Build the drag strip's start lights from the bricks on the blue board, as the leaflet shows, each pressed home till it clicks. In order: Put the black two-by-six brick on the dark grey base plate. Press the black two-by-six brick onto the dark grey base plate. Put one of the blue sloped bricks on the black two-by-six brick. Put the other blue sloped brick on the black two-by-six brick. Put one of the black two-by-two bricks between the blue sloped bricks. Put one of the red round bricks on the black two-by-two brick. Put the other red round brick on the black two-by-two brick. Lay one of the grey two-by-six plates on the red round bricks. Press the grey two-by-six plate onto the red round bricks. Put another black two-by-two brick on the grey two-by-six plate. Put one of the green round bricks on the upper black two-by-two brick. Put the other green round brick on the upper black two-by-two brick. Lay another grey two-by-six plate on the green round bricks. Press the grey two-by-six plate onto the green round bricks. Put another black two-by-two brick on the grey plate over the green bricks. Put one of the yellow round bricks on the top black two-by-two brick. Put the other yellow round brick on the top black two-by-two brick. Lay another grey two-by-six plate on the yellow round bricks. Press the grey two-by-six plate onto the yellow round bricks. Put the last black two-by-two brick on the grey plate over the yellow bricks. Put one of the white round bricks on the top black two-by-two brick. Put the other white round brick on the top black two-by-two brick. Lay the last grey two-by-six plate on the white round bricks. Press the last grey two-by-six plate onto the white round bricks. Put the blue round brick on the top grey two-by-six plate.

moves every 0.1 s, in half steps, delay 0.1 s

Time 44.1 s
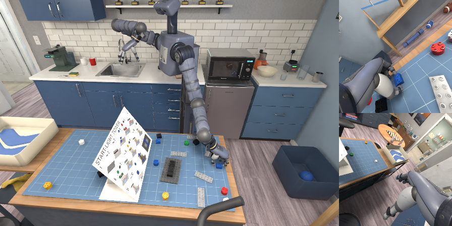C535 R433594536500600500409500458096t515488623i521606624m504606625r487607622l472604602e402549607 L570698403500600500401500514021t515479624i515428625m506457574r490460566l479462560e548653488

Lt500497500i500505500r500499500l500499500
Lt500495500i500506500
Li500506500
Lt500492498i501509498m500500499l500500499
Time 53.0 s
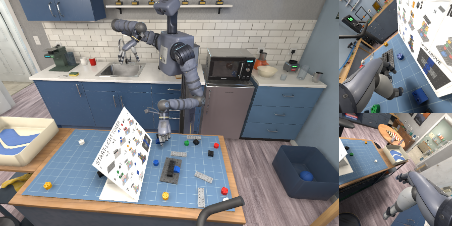C535 R433594537500600500409500458096t515488623i521606624m504606625r487607622l472604602e402549607 L487688442500600499496501600029t515484624i515422625m506457574r490460566l479461559e552657511

L475502551503494500500e494502502
L486502527e496500498
Le500500497
L500500500500500500500
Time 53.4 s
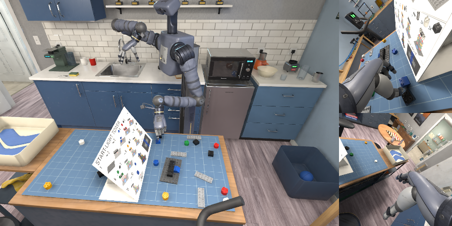C535 R433594536500600500409500458096t515488623i521606624m504606625r487607622l472604602e402549607 L481688454500600500491500600029t515484624i515422625m506457574r490460566l479461559e552658512

hold
hold
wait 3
L502522499
L503544497t500497500i500504500
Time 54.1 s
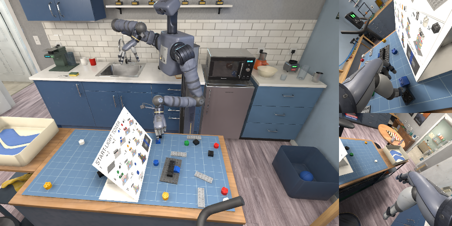C535 R433594536500600500409500458096t515488623i521606624m504606625r487607622l472604602e402549607 L481688454500600500491500600029t515484624i515422625m506457574r490460566l479461559e552658512

L502548499t501492499i501508499m500500499
L500540500t500497500i500503500m500500501
L500524500t500497500i500505500m500500501
Lt501498501m500500501
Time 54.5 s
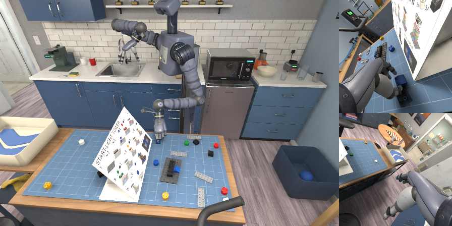C535 R433594537500600500409500458096t515488623i521606624m504606625r487607622l472604602e402549607 L482697453500600500491500600021t515478623i515428625m506457574r490460566l479461559e552658514

Lt500497501i500505500
Lt500497500i500505500
Lt500496500i500505500
Lt500499500i500501500
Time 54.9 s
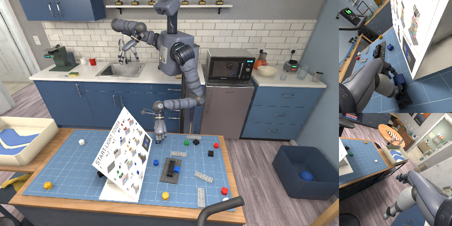C535 R433594536500600500409500458096t515488623i521606624m504606625r487607622l472604602e402549607 L482699453500600500491500600017t515477624i515431625m506457574r490460566l479461559e553658514

Lt501485496i502514496m500500498r500500499l500500499
Lt503470490i505528489m500500497r500500497l500500497
Lt504462484i506536483m500500497
Lm500500497r500500497
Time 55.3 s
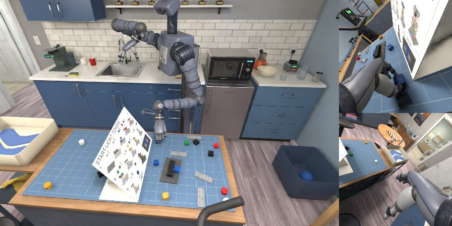C535 R433594536500600500409500458096t515488623i521606624m504606625r487607622l472604602e402549607 L482698453500600500491500600014t515474624i517433625m507457573r490460565l479461558e553658514

Lt506464485i502536482m500500497r500500497l501499498
Lm500500497l501499498
Lm500500497r500500497l501499498
hold
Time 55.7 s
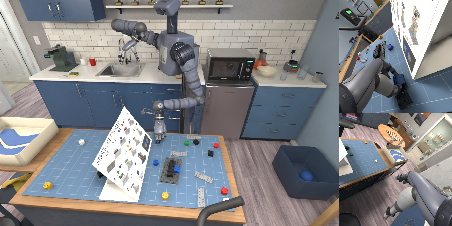C535 R433594536500600500409500458096t515488623i521606624m504606625r487607622l472604602e402549607 L482698453500600500491500600013t513473624i517434625m507457569r490460561l479460555e553658514

L500498500t507464484m500500497r500499497l500500498
L500486500e501500492
L502472499t507464484m500500497r500499498l500500498e500500487
L502458490e499498483
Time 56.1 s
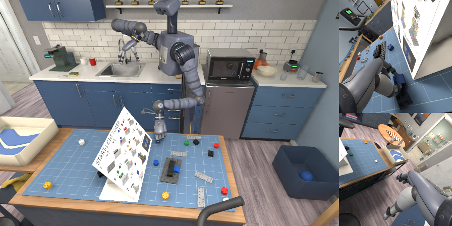C535 R433594536500600500409500458096t515488623i521606624m504606625r487607622l472604602e402549607 L482697453500600500491500600013t514473624i517433625m507457566r490459558l479460553e553658513

L505452478500504500500
L512462452502508499500m500499499r500499499l500499499
L521476424502512499500
L526488399500516500500
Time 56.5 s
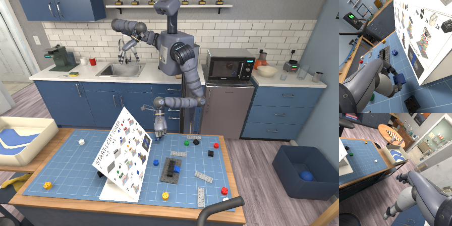C535 R433594537500600500409500458096t515488623i521606624m504606625r487607622l472604602e402549607 L483688448500600500494500600013t515473624i517433625m507456564r490458557l478459551e553657508

L529494386498518501500e528472429
L531496382500518500500e526466427
L532496384500518500500e519464431
L530496388498518501500e515464436
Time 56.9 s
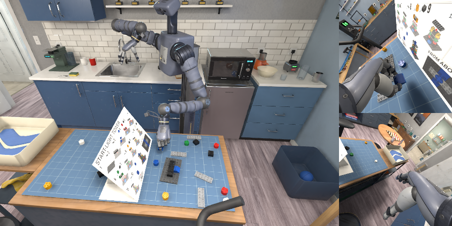C535 R433594536500600500409500458096t515488623i521606624m504606625r487607622l472604602e402549608 L489687425501600500507500600013t515473624i517433625m507456563r490458556l478459551e558651493

L527500396498518501500
L521510421498514501500
L514518450498508501500
L506514479
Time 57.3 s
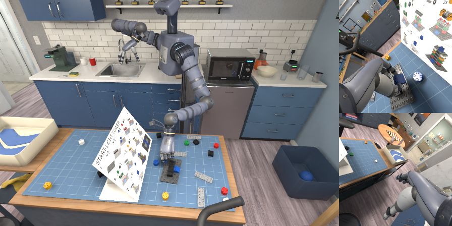C535 R433594536500600500409500458096t515488623i521606624m504606625r487607622l472604602e402549607 L494687403500600500520500598013t515473624i517433625m507456563r490458556l478459551e560644481

L502504496
L500500503499500498500
hold
Lt507464484m500499499r499499499
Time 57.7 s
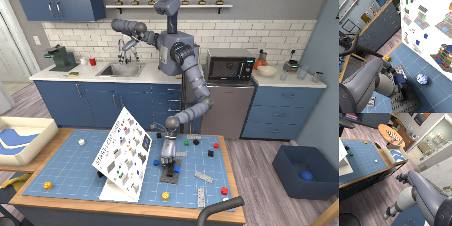C535 R433594536500600500409500458096t515488623i521606624m504606625r487607622l472604602e402549607 L495689400500600500521500598013t515473624i517433625m507456563r490458556l478459551e559644479

hold
hold
hold
Lt502464485
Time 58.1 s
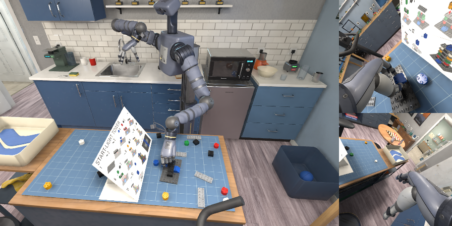C535 R433594536500600500409500458096t515488623i521606624m504606625r487607622l472604602e402549607 L495689400500600500521500598014t519473624i516434625m507455562r489457556l478458551e559644480

L500500500
hold
hold
hold
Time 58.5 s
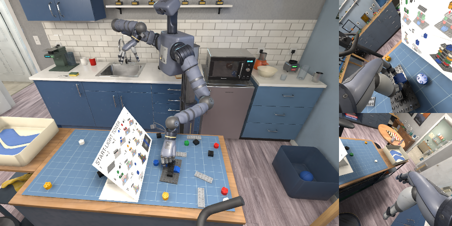C535 R433594536500600500409500458096t515488623i521606624m504606625r487607622l472604602e402549607 L495689400500600500521500598014t520473624i516434625m507455562r489457556l478458551e559644480

Lt500464485
hold
hold
hold
hold
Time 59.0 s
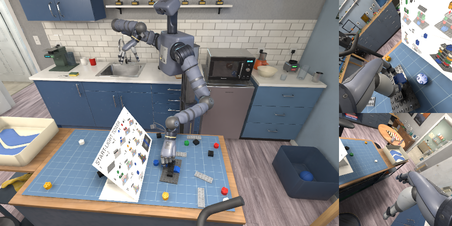C535 R433594536500600500409500458096t515488623i521606624m504606625r487607622l472604602e402549607 L495689400500600500521500598014t518473624i516434625m507455562r489457556l478458551e559644479

hold
L502510499500506497500
L502520499500512497500
L502528499
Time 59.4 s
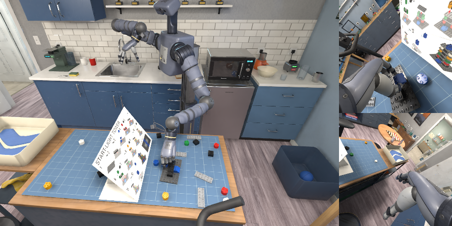C535 R433594536500600500409500458096t515488623i521606624m504606625r487607622l472604602e402549607 L495690400501600500522500597014t517473624i516434625m507455562r489457556l478458551e559643479

L503530500
L503520500
L503510500499502498500
L503506500
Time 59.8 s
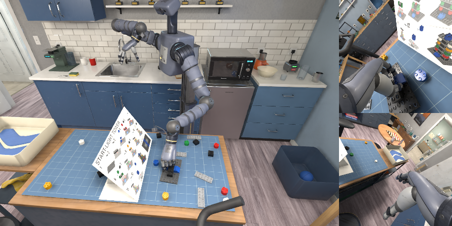C535 R433594536500600500409500458096t515488623i521606624m504606625r487607622l472604602e402549607 L496695399501600500526500597014t517473624i516434625m507455562r489457556l478458551e559644480

L503506500500500500500
hold
hold
L500504500
